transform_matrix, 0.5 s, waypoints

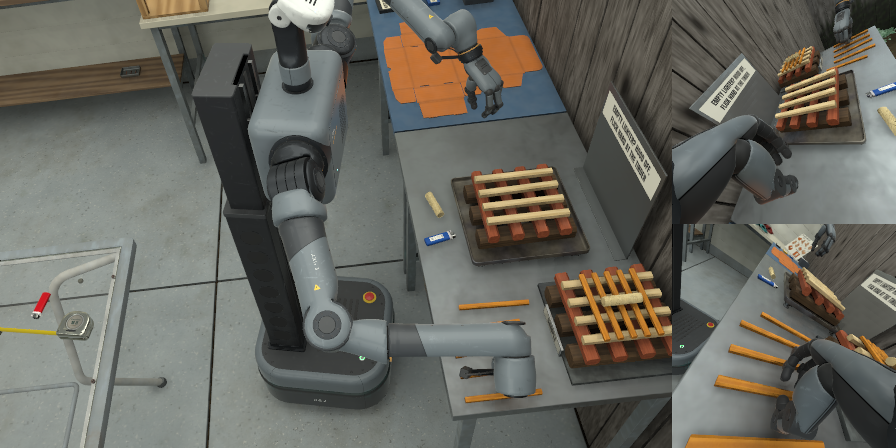R 515 -404 841, 1 1 -100, 15 99 1, 10, tips 17 27 107, 25 63 108, 6 44 74, -13 40 66. L 463 266 1004, 1 0 -100, -77 63 -1, 25, tips 17 -26 124, 25 -67 125, 6 -68 124, -13 -40 67. Base. Camera 350 -1026 2100, -16 61 -77, 99 14 -9
right matrix: -0.989 0.147 0.007 0.515 0.147 0.989 0.007 -0.404 -0.006 0.008 -1.000 0.841; gripper: 0.010; thumb: 0.017 0.027 0.107; index: 0.025 0.063 0.108; middle: 0.006 0.044 0.074; ring: -0.013 0.040 0.066
left matrix: -0.634 -0.773 0.011 0.463 -0.774 0.634 -0.002 0.266 -0.006 -0.010 -1.000 1.004; gripper: 0.025; thumb: 0.017 -0.026 0.124; index: 0.025 -0.067 0.125; middle: 0.006 -0.068 0.124; ring: -0.013 -0.040 0.067
base: 0.000 0.000 0.000

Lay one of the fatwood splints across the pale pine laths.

right matrix: -0.992 0.125 0.003 0.516 0.125 0.992 0.008 -0.404 -0.002 0.008 -1.000 0.817; gripper: 0.005; thumb: 0.018 0.032 0.107; index: 0.026 0.059 0.109; middle: 0.006 0.044 0.075; ring: -0.013 0.040 0.067
left matrix: -0.634 -0.773 0.011 0.463 -0.774 0.634 -0.002 0.266 -0.005 -0.009 -1.000 1.004; middle: 0.006 -0.067 0.124; ring: -0.013 -0.040 0.066
